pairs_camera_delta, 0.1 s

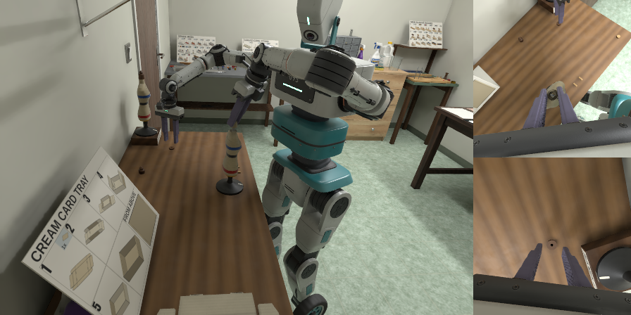R -315 -87 1393, -6 87 49, -92 -24 32, 45. L -10 -129 1026, -38 68 63, 58 -36 73, 23. Base. Camera 667, 7 -87 -48

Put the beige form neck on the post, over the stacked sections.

R: position x=+0 y=+0 z=+0 | L: position x=-2 y=+2 z=-1 rotation rx=+0.0 ry=+0.1 rz=-0.2 grip=-23 | base forward=+0 left=+0 turn_left=+0.0
